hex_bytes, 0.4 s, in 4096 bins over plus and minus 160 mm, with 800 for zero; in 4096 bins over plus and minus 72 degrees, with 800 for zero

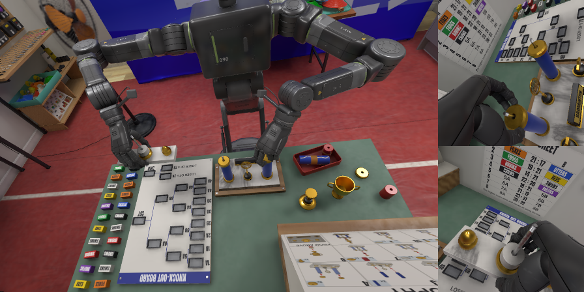R -347 526 383, 30 95 0, 0 0 -100, 50, tips 15 14 124, 21 79 126, 4 79 126, -12 79 122, -28 78 110. L 54 604 381, 0 100 0, 71 0 71, 35, tips 15 -20 124, 24 -70 125, 6 -70 125, -11 -42 56, -22 -42 51. Base. Camera 1641, -15 80 59, 98 18 0

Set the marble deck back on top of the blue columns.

800800800800800800A2E8008008008008008008008008008008008008008008007FC7FB8018008008008907E690A82E80675F819803753823800800800800800800800800800
